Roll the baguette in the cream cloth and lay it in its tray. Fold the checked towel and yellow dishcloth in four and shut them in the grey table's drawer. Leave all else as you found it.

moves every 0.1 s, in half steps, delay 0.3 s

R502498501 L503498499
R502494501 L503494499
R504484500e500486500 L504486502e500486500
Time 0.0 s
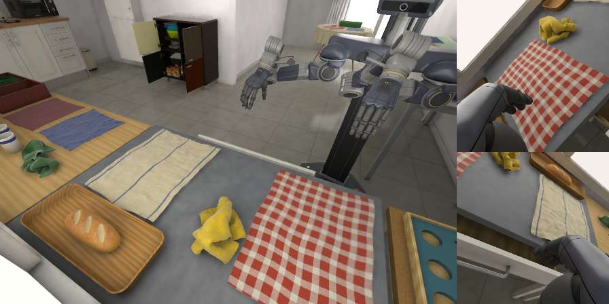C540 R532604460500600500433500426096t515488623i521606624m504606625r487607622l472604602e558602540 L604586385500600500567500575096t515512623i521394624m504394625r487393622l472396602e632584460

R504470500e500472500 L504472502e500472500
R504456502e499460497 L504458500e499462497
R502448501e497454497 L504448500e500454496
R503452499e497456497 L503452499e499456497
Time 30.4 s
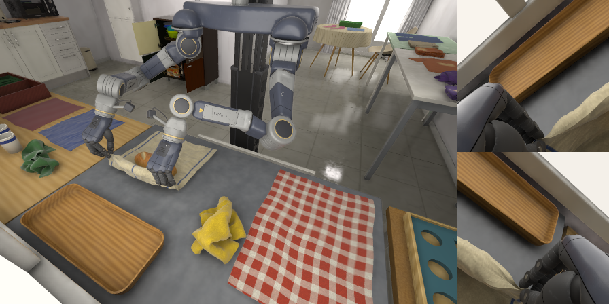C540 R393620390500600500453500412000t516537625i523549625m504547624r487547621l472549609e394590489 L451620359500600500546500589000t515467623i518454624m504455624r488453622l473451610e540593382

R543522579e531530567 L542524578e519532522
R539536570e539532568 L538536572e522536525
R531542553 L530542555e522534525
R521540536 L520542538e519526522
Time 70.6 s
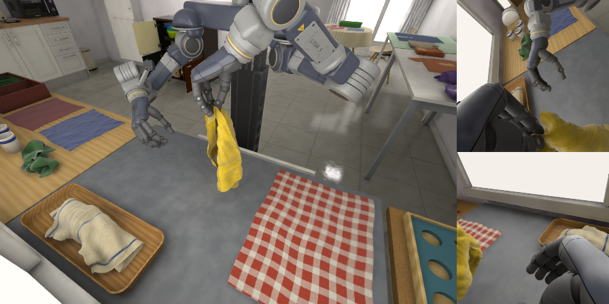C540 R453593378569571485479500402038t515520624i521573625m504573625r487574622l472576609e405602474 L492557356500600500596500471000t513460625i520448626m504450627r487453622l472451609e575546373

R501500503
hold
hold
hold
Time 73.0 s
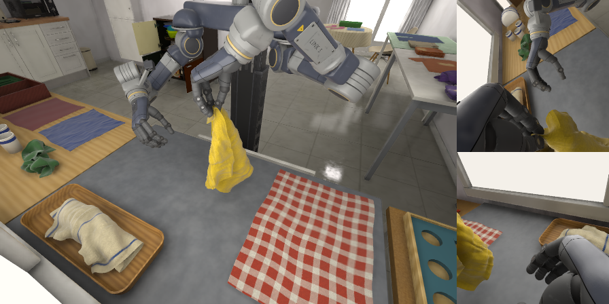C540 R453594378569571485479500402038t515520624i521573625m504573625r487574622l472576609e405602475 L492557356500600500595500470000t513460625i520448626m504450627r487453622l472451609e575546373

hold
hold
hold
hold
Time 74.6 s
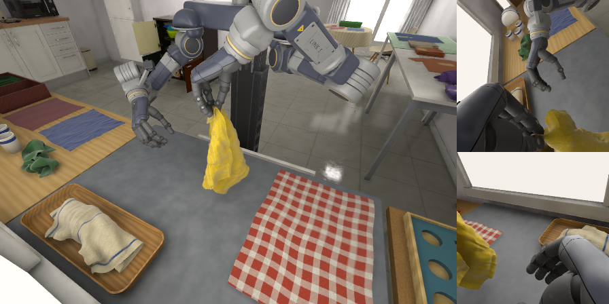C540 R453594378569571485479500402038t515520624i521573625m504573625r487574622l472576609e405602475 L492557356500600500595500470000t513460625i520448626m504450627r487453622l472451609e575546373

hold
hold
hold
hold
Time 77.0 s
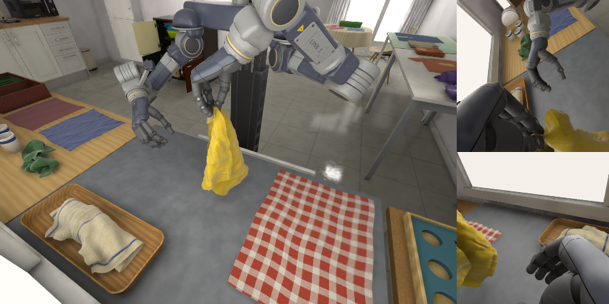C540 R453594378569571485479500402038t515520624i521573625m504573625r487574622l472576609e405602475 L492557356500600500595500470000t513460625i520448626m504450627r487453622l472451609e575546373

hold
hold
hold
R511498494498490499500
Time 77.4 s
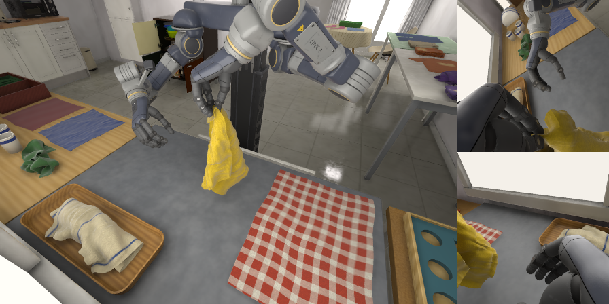C540 R453594378569571485479500402038t515520624i521573625m504573625r487574622l472576609e405602475 L492557356500600500595500470000t513460625i520448626m504450627r487453622l472451609e575546373

R524496480500478500500
R540494459500464500500
R554492443500452500500
R565492435500444500500
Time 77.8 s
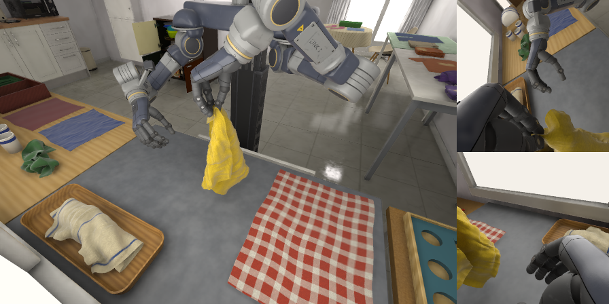C540 R454593377570571489484500401038t515520624i521573625m504573625r487574622l472576609e405601474 L492557356500600500595500470000t513460625i520448626m504450627r487453622l472451609e575546373

R570492437498442499500
R570498457498454499500
R567506478498468499500e541470439
R561514501498482499500
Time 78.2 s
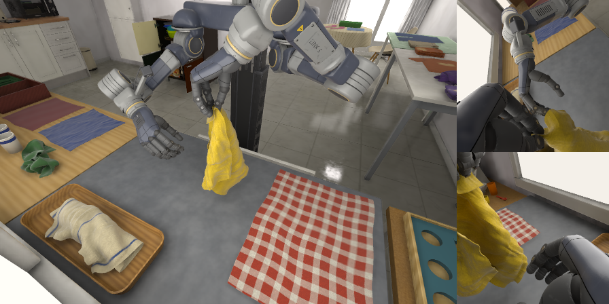C540 R466592365569571516522501402038t515520624i521573625m504573625r487574622l472576609e407592454 L492557355500600500595500470000t513460625i520448626m504450627r487453622l472451609e575546373

R555518518
R548518526499500502500
R542512523
R537508521
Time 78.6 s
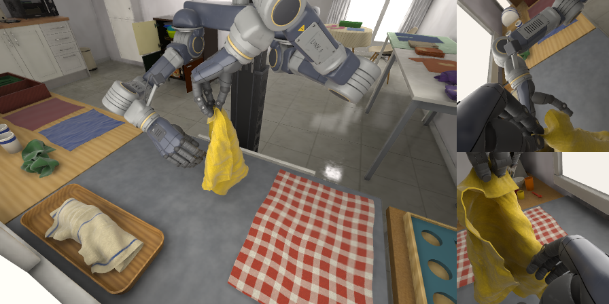C540 R481594362564571530542500409038t515520624i521573625m504573625r487574622l472576609e415585440 L492557355500600500595500470000t513460625i520448626m504450627r487453622l472451609e575546373

R531504518
R522502514
R514500508
R506500505
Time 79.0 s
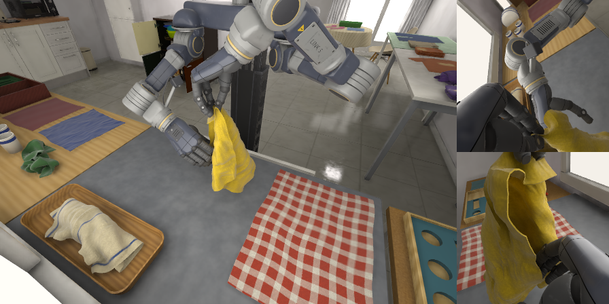C540 R490597366564571530542500409038t515520624i521573625m504573625r487574622l472576609e417589441 L492557355500600500595500470000t513460625i520448626m504450627r487453622l472451609e575546373

hold
hold
hold
hold
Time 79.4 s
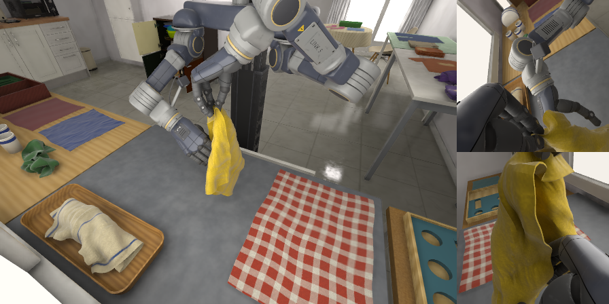C540 R493597367564571530542500409038t515520624i521573625m504573625r487574622l472576609e418590442 L492557355500600500595500470000t513460625i520448626m504450627r487453622l472451609e575546373

hold
R498498504
hold
hold
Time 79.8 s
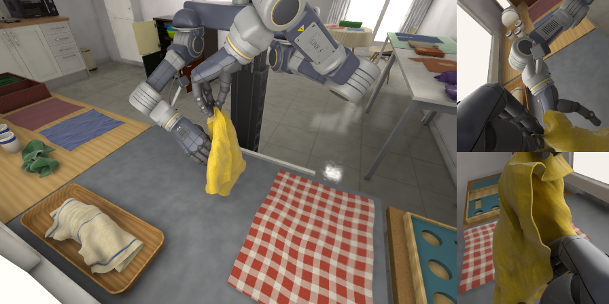C540 R492597367564571530542500409038t515520624i521573625m504573625r487574622l472576609e418590442 L492557355500600500595500470000t513460625i520448626m504450627r487453622l472451609e575546373

R499498502
hold
hold
hold
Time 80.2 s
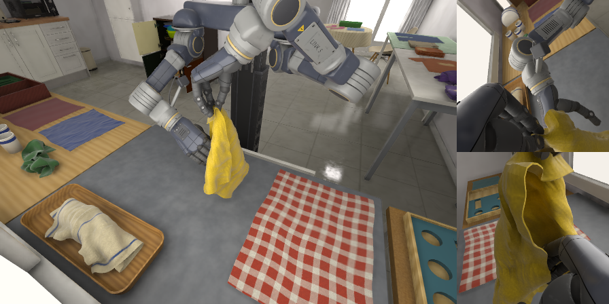C540 R492597367564571530542500409038t515520624i521573625m504573625r487574622l472576609e418590442 L492557355500600500595500470000t513460625i520448626m504450627r487453622l472451609e575546373

hold
hold
hold
hold
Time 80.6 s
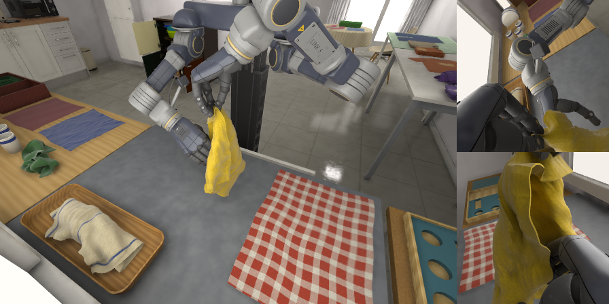C540 R492597367564571530542500409038t515520624i521573625m504573625r487574622l472576609e418590442 L492557355500600500595500470000t513460625i520448626m504450627r487453622l472451609e575546373

hold
hold
hold
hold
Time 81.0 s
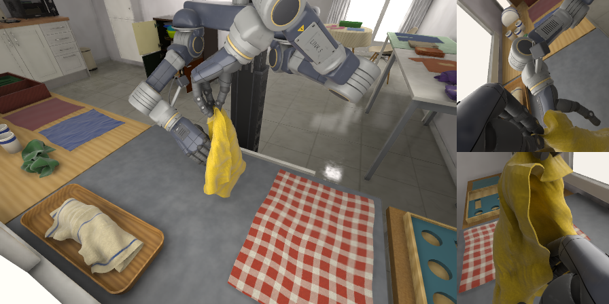C540 R492597367564571530542500409038t515520624i521573625m504573625r487574622l472576609e418590442 L492557355500600500595500470000t513460625i520448626m504450627r487453622l472451609e575546373

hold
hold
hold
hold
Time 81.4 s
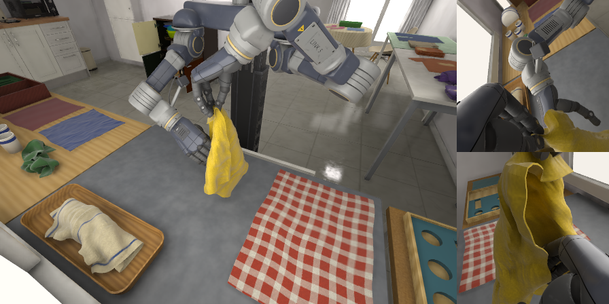C540 R492597367564571530542500409038t515520624i521573625m504573625r487574622l472576609e418590442 L492557355500600500595500470000t513460625i520448626m504450627r487453622l472451609e575546373

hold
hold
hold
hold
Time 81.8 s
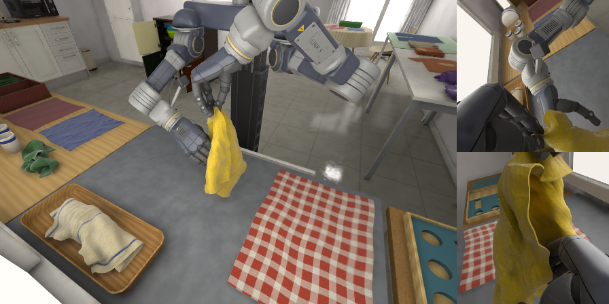C540 R492597367564571530542500409038t515520624i521573625m504573625r487574622l472576609e418590442 L492557355500600500595500470000t513460625i520448626m504450627r487453622l472451609e575546373

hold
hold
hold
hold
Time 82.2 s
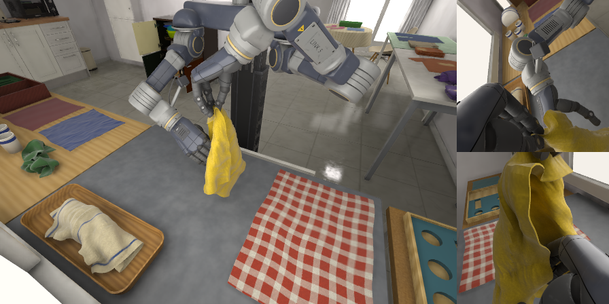C540 R492597367564571530542500409038t515520624i521573625m504573625r487574622l472576609e418590442 L492557355500600500595500470000t513460625i520448626m504450627r487453622l472451609e575546373

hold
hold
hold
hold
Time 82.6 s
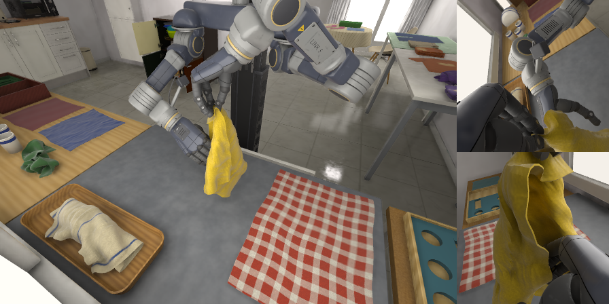C540 R492597367564571530542500409038t515520624i521573625m504573625r487574622l472576609e418590442 L492557355500600500595500470000t513460625i520448626m504450627r487453622l472451609e575546373

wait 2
Rt500505500i500496500m500495500r500494500l500496500
hold
Rm500495500r500494500l500496500
Rt500504500i500496500m500495500r500494500l500495500
Rt500503500m500495500r500494500l500495500
Rt500503500i500496500m500495500r500494500l500495500
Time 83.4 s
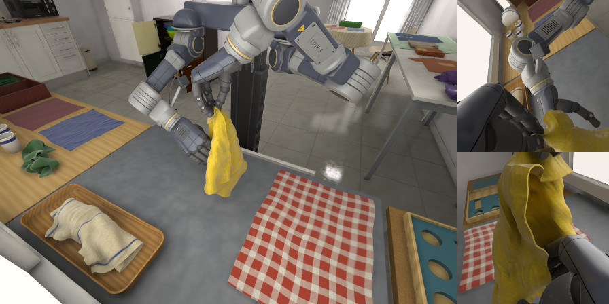C540 R492597367564571530542500409030t515524624i521570625m504569625r487569622l472573609e418590442 L492557355500600500595500470000t513460625i520448626m504450627r487453622l472451609e575546373

Rt500504500i500496500m500495500r500494500l500494500
Rm500495500r500494500l500494500
Rt500504500i500496500m500495500r500494500l500494500
Rt500504500i500496500m500495500r500494500l500494500
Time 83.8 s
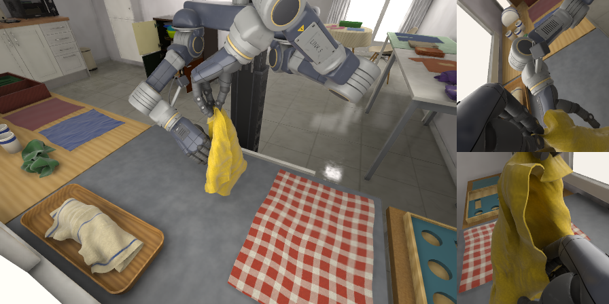C540 R492597367564571530542500409022t515528624i521566625m504563625r487562622l472567610e418590442 L492557355500600500595500470000t513460625i520448626m504450627r487453622l472451609e575546373

Rt500504500i500496500m500495500r500494500l500494500
Rt500504500i500496500m500495500r500494500l500494500
Rt500504500i500496500m500495500r500494499l501494500
Rt499504500i500496500m500495500r500495499l501494500
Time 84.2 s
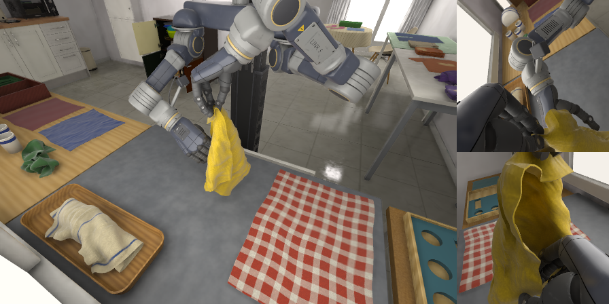C540 R492597367564571530542500409012t515532624i521561625m504557625r487555622l472560610e418590442 L492557355500600500595500470000t513460625i520448626m504450627r487453622l472451609e575546373

Rt499504500i500496500m500495500l501494500
Rt500505500i500496500m500495500
Rt500505500i500496500m500496500
Rt500506500i500495500
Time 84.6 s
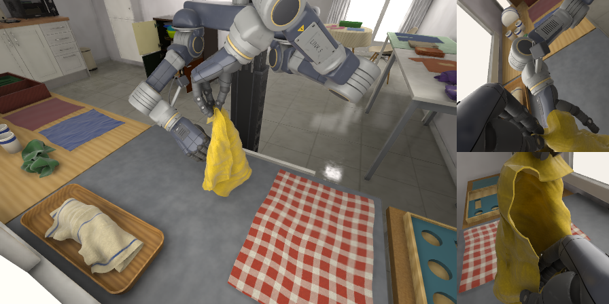C540 R492597367564571530542500409002t515537624i521557625m504551626r487548621l473552610e418590442 L492557355500600500595500470000t513460625i520448626m504450627r487453622l472451609e575546373

Rt500507500i500495500
Rt500508499i500494499
Rt500507497i500496498m500497498
Rt501516494i499490496m501495497
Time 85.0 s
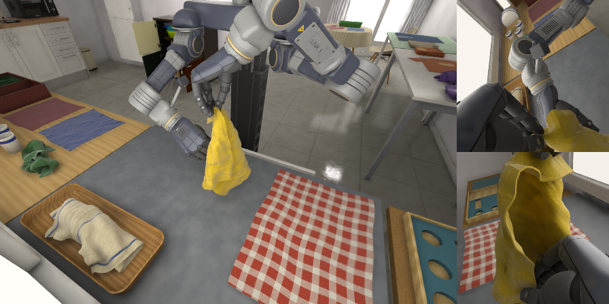C540 R492597367564571530542500409000t515539626i521554626m504549627r487547621l473549610e418590442 L492557355500600500595500470000t513460625i520448626m504450627r487453622l472451609e575546373

Rt502525491i498486495m501493496
Rt502529490i498487495
Rm501493497
hold
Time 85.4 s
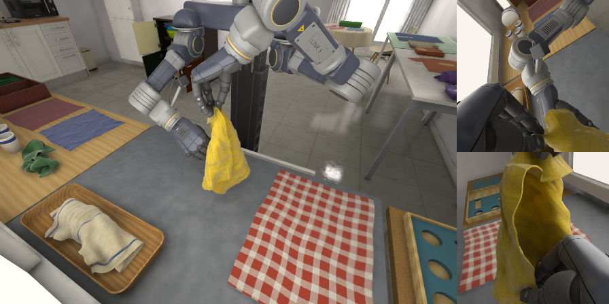C540 R492597367564571530542500409000t515538626i521550626m504548626r487547621l473549610e418590442 L492557355500600500595500470000t513460625i520448626m504450627r487453622l472451609e575546373

R499496502
hold
R501496503
R500496504m500492496
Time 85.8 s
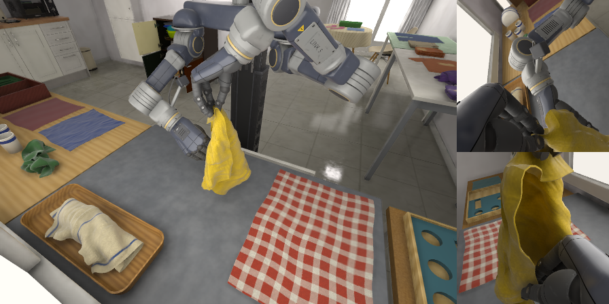C540 R492597367564571530542500409000t515541626i520553626m505548626r487547621l473549610e418590442 L492557355500600500595500470000t513460625i520448626m504450627r487453622l472451609e575546373

hold
R499496502
R499496502
R501496503
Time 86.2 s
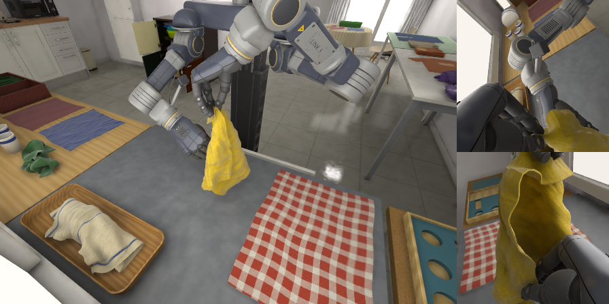C540 R492596367564571530542500409000t515541626i520553626m505548627r487547621l473549610e418590442 L492557355500600500595500470000t513460625i520448626m504450627r487453622l472451609e575546373

R501496503
hold
R498496504
R498496504
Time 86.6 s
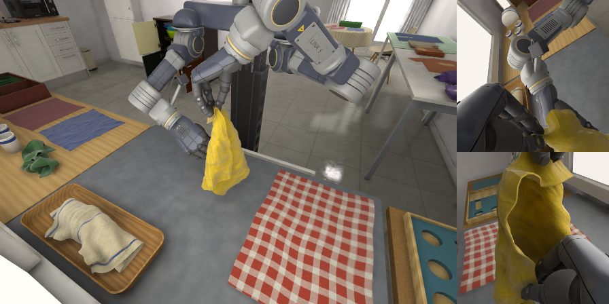C540 R492596367564571530542500409000t515541626i520553626m505548627r487547621l473549610e418590441 L492557355500600500595500470000t513460625i520448626m504450627r487453622l472451609e575546373

R499496502
R501496503
R496496505 L499498502500496500500
R486494507500504504500e487492505 L497496501500492500500
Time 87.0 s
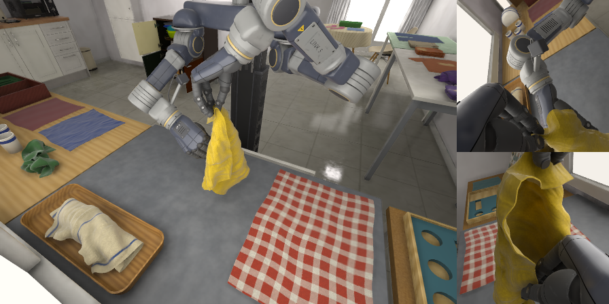C540 R492595367564571529542500409000t515541626i520553626m505548627r487547621l473549610e417590441 L492557355500600500595500470000t513460625i520448626m504450627r487453622l472451609e575546373

R473494512500508511500e475486511 L493494501500486500500
R458492516497512516500 L487492501500478500500
R444488521497516521500 L483494499500470500500
R433480522497518525500 L483498499500464500500e509486504
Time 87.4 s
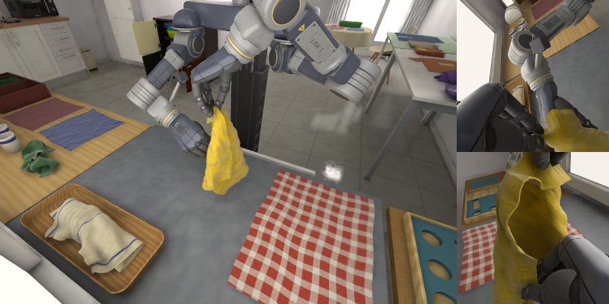C540 R490594368563573528540501408000t515541626i520553626m505548626r487547621l473549610e416589442 L492557355500600500597500474000t513460625i520448626m504450627r487453622l472451609e575545373

R424472523496520529500 L483502499500460500500e512480508
R415464523497522531500 L482510501500456500500
R411456521496524533500e454446523 L479516502500454500500
R410450519496526533500e460436521 L476520505498452499500
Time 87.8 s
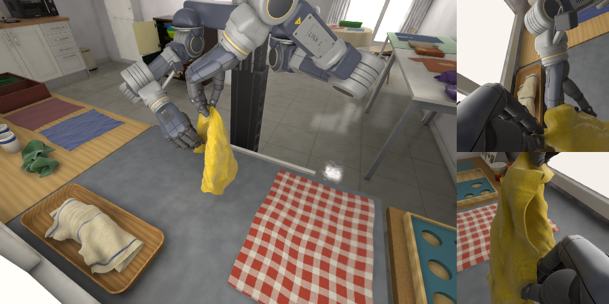C540 R477592371553583519528505404000t515541626i520553626m505548626r487547621l473549610e408585447 L488556354500600500600500498000t514460625i520448626m504450627r487453622l472451609e577543374

R413450518496526533500e465434519 L474526508498452499500e491502496
R414446516495526535500 L472528509499450502500e480508491
R417446513497526536500 L467526509499450502500
R423448511497524536500 L465524510500450500500
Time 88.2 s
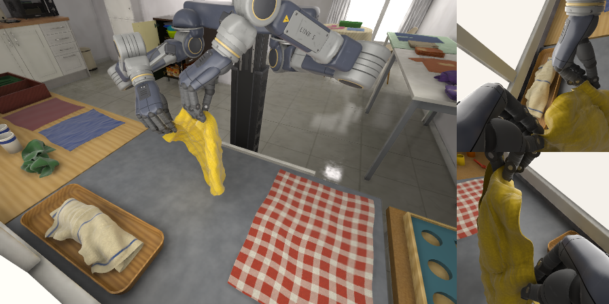C540 R457583375533594508507506400000t515541626i520553626m505548626r487547621l473549610e399574452 L483560354501600500595499533000t514460625i520448626m504449627r487453622l472451609e579539375

R434456510497522531500 L468520512500456500500e455492488
R455468508497516521500 L475516511500470500500e462510487
R474480504499510513500 L486510507500482500500
hold
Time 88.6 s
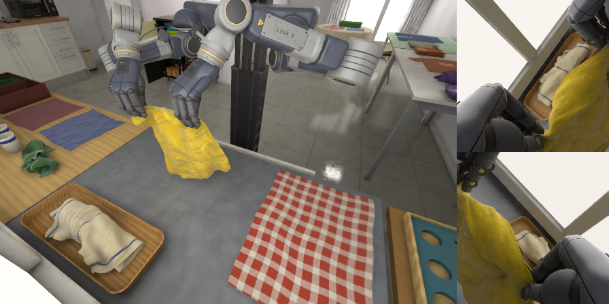C540 R438571377508600501487502401000t515541626i520553626m505547626r487547621l473549610e393559456 L476566356500600500576500565000t514460625i520448626m504449627r487453622l472451609e574537374

hold
hold
hold
hold
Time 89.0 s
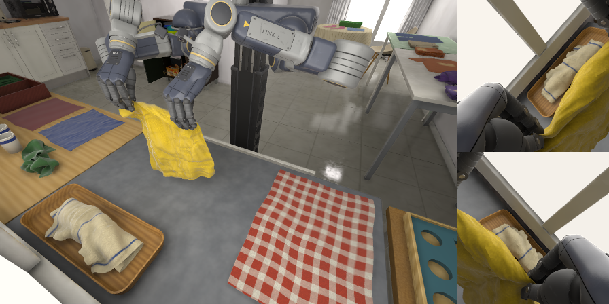C540 R433568378500600500480500402000t515541626i520553626m505547626r487547621l473549610e392553456 L473568357500600500568500573000t514460625i520448626m504449627r487453622l472451609e568537372

hold
hold
hold
hold
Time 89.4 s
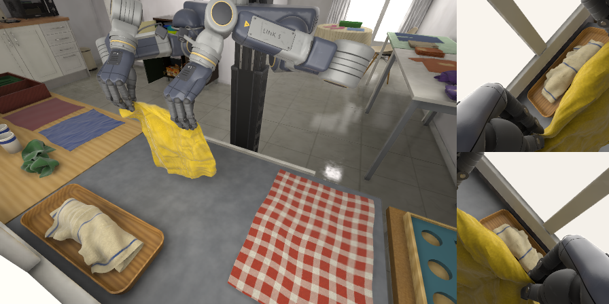C540 R433568378500600500481500402000t515541626i520553626m505547626r487547621l473549610e392554456 L473568357500600500569500573000t514460625i520448626m504449627r487453622l472451609e568537372

R501500503
hold
hold
hold
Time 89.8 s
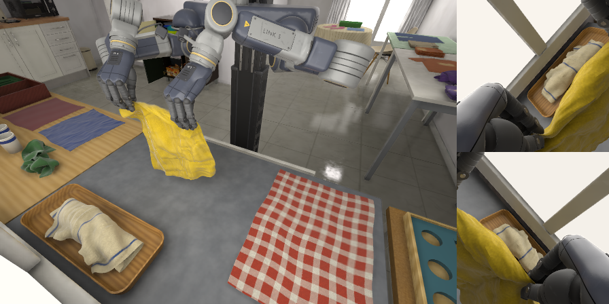C540 R433568378500600500481500402000t515541626i520553626m505547626r487547621l473549610e392554456 L473568357500600500569500573000t514460625i520448626m504449627r487453622l472451609e568537372

hold
hold
hold
hold
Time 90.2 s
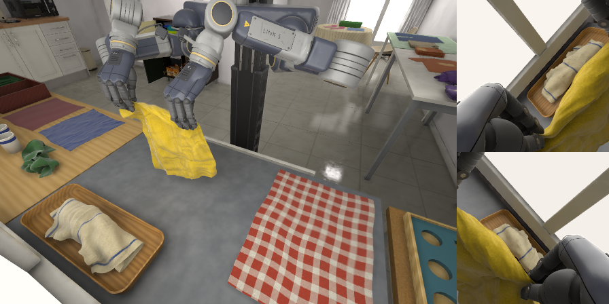C540 R433568378500600500481500402000t515541626i520553626m505547626r487547621l473549610e392554456 L473568357500600500569500573000t514460625i520448626m504449627r487453622l472451609e568537372

B499501500
B493508500
B484519500
B474531500
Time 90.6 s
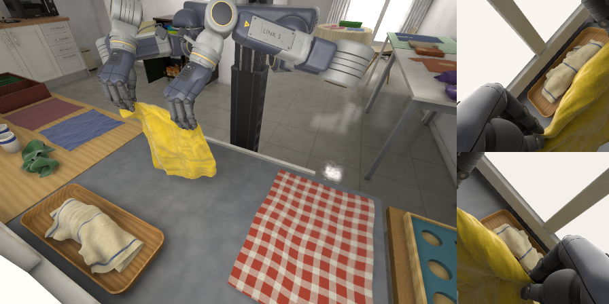C540 R433568378500600500481500402000t515541626i520553626m505547626r487547621l473549610e392554456 L473568357500600500569500573000t514460625i520448626m504449627r487453622l472451609e568537372

B467539501
B464543501
B464543501
B466540500
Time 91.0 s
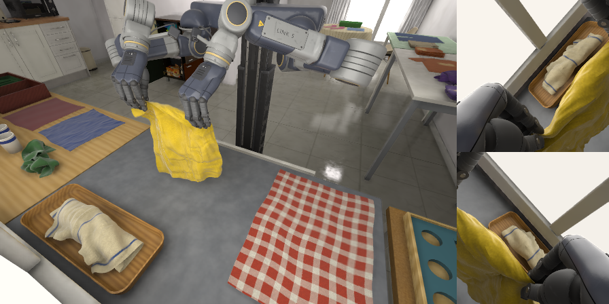C540 R444569381501600500481500402000t515541626i520553626m505547626r487547621l473549610e402554459 L485568360501600500569500573000t514460625i520448626m504449627r487453622l472451609e578537374

B472533500
B480523500
B490512501
hold
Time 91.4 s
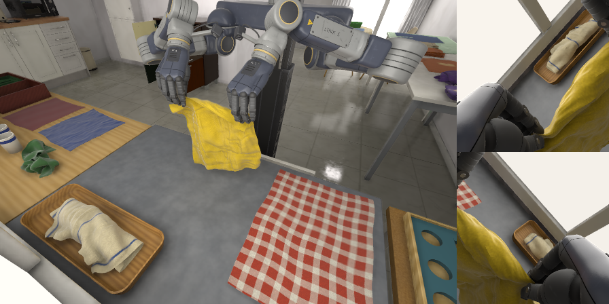C540 R469568386500600500481500402000t515541626i520553626m505547626r487547621l473549610e426554464 L510568365500600500568500573000t514460625i520448626m504449627r487453622l472451609e601537380

hold
hold
hold
hold
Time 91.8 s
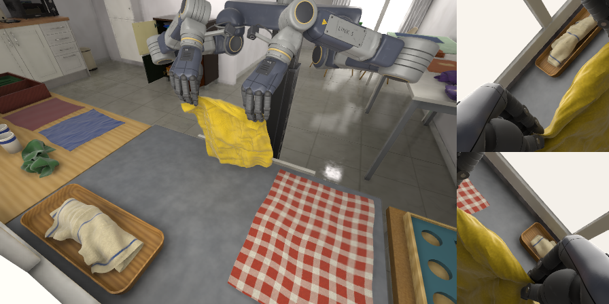C540 R475568387500600500481500402000t515541626i520553626m505547626r487547621l473549610e434554466 L516568367500600500568500573000t514460625i520448626m504449627r487453622l472451609e610537382

hold
hold
hold
hold
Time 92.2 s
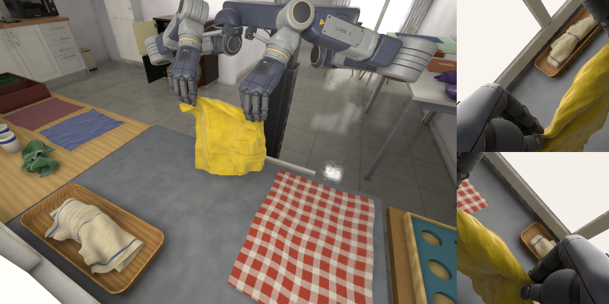C540 R475568387500600500481500402000t515541626i520553626m505547626r487547621l473549610e434554466 L515568367500600500568500573000t514460625i520448626m504449627r487453622l472451609e610537382

hold
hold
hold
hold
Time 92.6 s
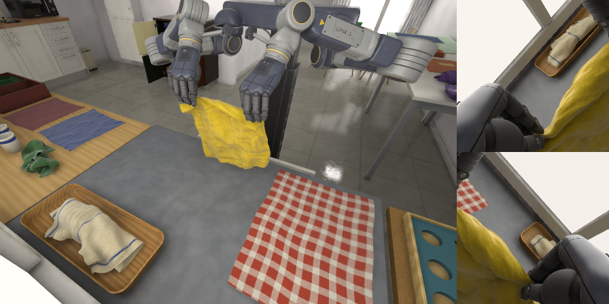C540 R474568387500600500481500402000t515541626i520553626m505547626r487547621l473549610e434554466 L515568367500600500568500573000t514460625i520448626m504449627r487453622l472451609e610537382

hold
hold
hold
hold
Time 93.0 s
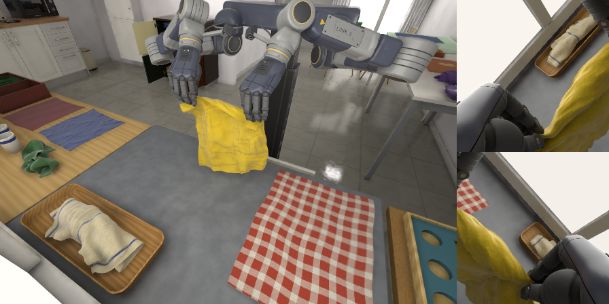C540 R475568387500600500481500402000t515541626i520553626m505547626r487547621l473549610e434554466 L515568367500600500568500573000t514460625i520448626m504449627r487453622l472451609e610537382

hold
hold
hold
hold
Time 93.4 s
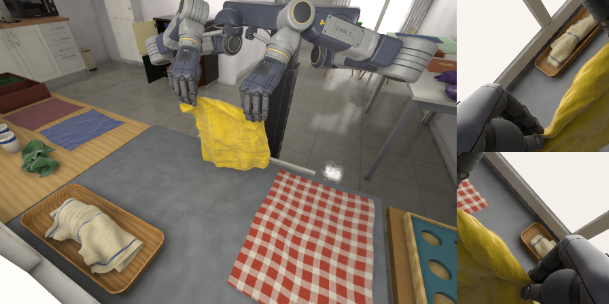C540 R475568387500600500481500402000t515541626i520553626m505547626r487547621l473549610e434554466 L515568367500600500568500573000t514460625i520448626m504449627r487453622l472451609e610537382

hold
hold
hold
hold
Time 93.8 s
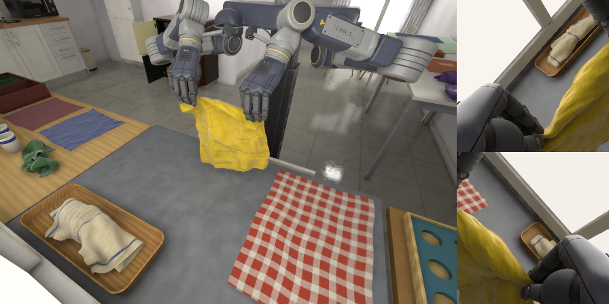C540 R475568387500600500481500402000t515541626i520553626m505547626r487547621l473549610e434554466 L515568367500600500568500573000t514460625i520448626m504449627r487453622l472451609e610537382

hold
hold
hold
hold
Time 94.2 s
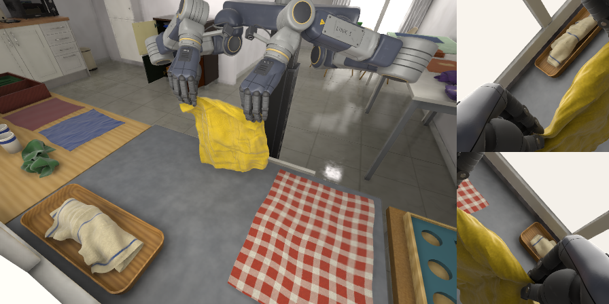C540 R475568387500600500481500402000t515541626i520553626m505547626r487547621l473549610e434554466 L515568367500600500568500573000t514460625i520448626m504449627r487453622l472451609e610537382

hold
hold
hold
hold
